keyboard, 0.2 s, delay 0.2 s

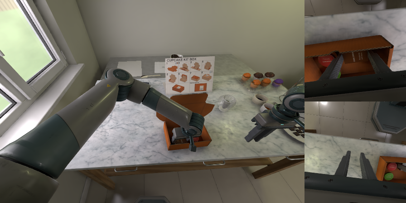R 475 512 265, 0 100 -1, -100 0 -4, 30. L 165 649 326, -2 98 21, -99 0 -12, 74. Base. Camera 1575, 0 70 71, 100 0 0

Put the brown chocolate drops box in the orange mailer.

L> z11
